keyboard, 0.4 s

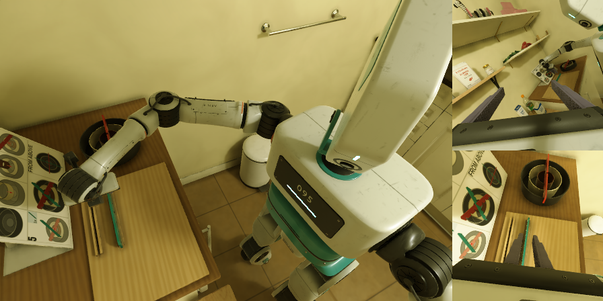R -366 728 419, -20 87 44, 90 -1 43, 26. L 260 400 -61, -94 7 33, 33 42 85, 128. Base. Camera 845, 2 77 64, 100 -3 0

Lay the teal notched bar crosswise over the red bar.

R> d1 f10 s4
